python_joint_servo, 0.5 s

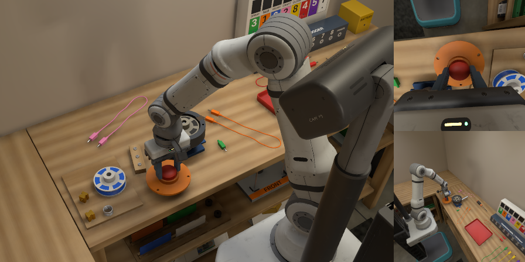R joints -28 16 128 0 36 29, 413 184 914, 0 0 -100, 2 100 0, 45. Torso joints 469. Base. Camera -334 593 1920, 59 -39 -71, -53 -84 2
arm.servo_j([-0.480, 0.282, 2.226, 0.001, 0.633, 0.499])
arm.gripper.move(0.045)
torso.move(0.469)
base.move(0.000, 0.000, 0.000)

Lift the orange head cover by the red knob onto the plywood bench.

arm.servo_j([-0.479, 0.339, 2.244, 0.002, 0.555, 0.497])
arm.gripper.move(0.057)
